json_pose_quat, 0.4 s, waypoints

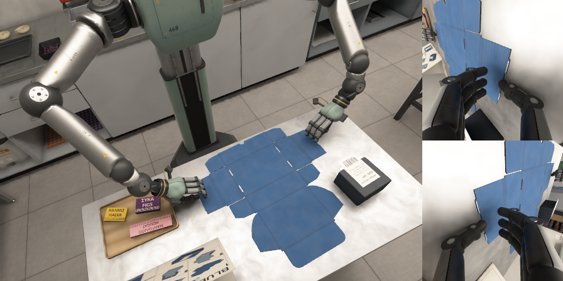R 550 -205 28, 14 68 -72, 4 72 70, 20, tips 0 -20 144, 23 18 147, 0 18 147, -23 18 147. L 544 315 28, 16 -70 -70, -6 70 -71, 19, tips 0 19 145, 23 -18 147, 0 -18 147, -23 -18 147. Base. Camera 962 -247 867, -58 18 -80, 43 90 -11
{"right": {"position": [0.550, -0.205, 0.028], "rotation": [0.058, 0.047, 0.925, 0.373], "gripper": 0.020, "thumb": [0.000, -0.020, 0.144], "index": [0.023, 0.018, 0.147], "middle": [0.000, 0.018, 0.147], "ring": [-0.023, 0.018, 0.147]}, "left": {"position": [0.544, 0.315, 0.028], "rotation": [0.063, -0.058, 0.920, -0.383], "gripper": 0.019, "thumb": [0.000, 0.019, 0.145], "index": [0.023, -0.018, 0.147], "middle": [0.000, -0.018, 0.147], "ring": [-0.023, -0.018, 0.147]}, "base": [0.000, 0.000, 0.000]}

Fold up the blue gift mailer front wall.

{"right": {"position": [0.543, -0.198, 0.021], "rotation": [0.050, 0.048, 0.923, 0.378], "gripper": 0.030, "thumb": [0.000, -0.030, 0.148]}, "left": {"position": [0.538, 0.310, 0.022], "rotation": [0.056, -0.058, 0.918, -0.388], "gripper": 0.028, "thumb": [0.000, 0.027, 0.148], "ring": [-0.023, -0.018, 0.146]}}
